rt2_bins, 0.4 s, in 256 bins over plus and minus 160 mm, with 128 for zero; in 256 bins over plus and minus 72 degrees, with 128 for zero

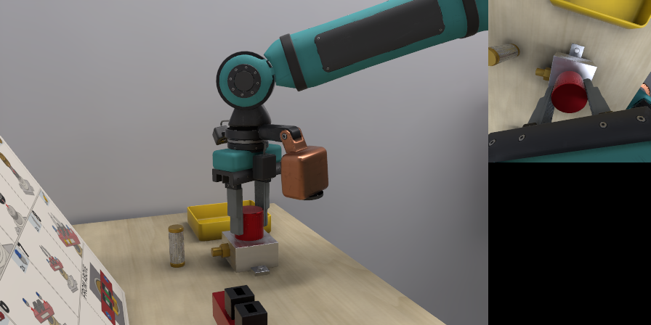R 411 -349 65, 0 0 -100, -100 -9 0, 46. Camera 873 197 301, -63 -75 -19, -77 64 -2

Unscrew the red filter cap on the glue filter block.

0 128 128 128 128 128 151 172
